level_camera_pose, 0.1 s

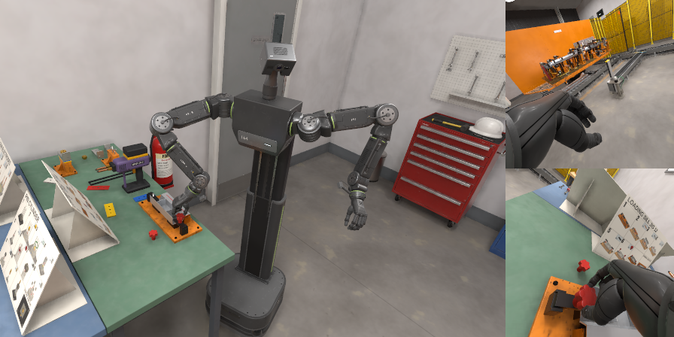R -240 909 1131, 0 100 -1, -95 0 -32, 13, tips 5 22 103, 14 58 105, 6 37 53, -8 36 47, -18 35 43. L 478 787 1007, -31 91 -26, -21 20 96, 18, tips 12 -24 105, 17 -55 105, 3 -54 105, -10 -55 102, -23 -56 92. Base. Camera 1009, 5 49 87, 99 -10 0
R440727533500600499405500468013t500500500i500500500m500500500r500500500l500500500 L619697502469591474479520596018t500500500i500500500m500500500r500500500l500500500 B500500500

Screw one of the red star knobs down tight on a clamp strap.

R440727533500600500401500488001t515528489i503472488r500499500 L619696502469591474479520596018i500500501
